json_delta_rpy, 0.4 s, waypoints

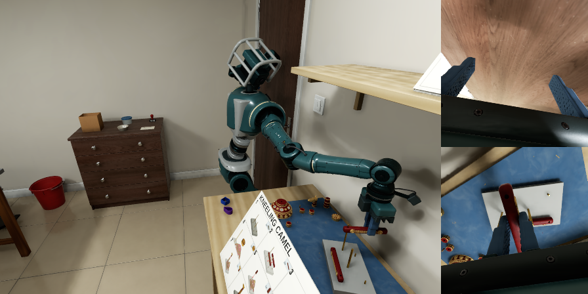R 166 -797 178, 2 0 -100, -31 -95 -1, 15. L 214 455 408, 82 16 -55, 17 -98 -3, 110. Base. Camera -394 -1270 733, 17 89 -41, 98 -20 -3

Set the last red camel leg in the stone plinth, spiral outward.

{"right": {"position": {"x": -9.0, "y": -6.0, "z": -24.3}, "rotation": {"roll": -0.9, "pitch": 0.0, "yaw": 42.2}, "grip": 0.00}, "left": {"position": {"x": 0.1, "y": 0.0, "z": -0.1}}, "base": {"forward": -0.1, "left": 0.0, "turn_left": 0.0}}
